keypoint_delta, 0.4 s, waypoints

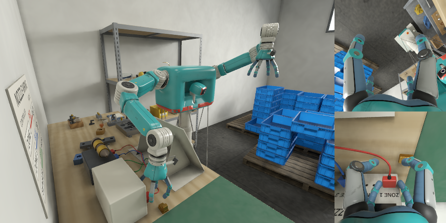R -54 462 466, -12 99 -10, -11 -12 -99, 60, tips 0 -41 123, 40 0 123, 0 33 120, -36 0 121. L 513 77 888, 0 100 0, -81 0 -59, 126, tips 0 73 123, 73 0 123, 0 -73 123, -73 0 123. Base. Camera 510, 0 30 95, 100 1 0

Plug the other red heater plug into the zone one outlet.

R505500505501501504500500495t500502500i499500500m500506503r497500502 L500500500 B500500500
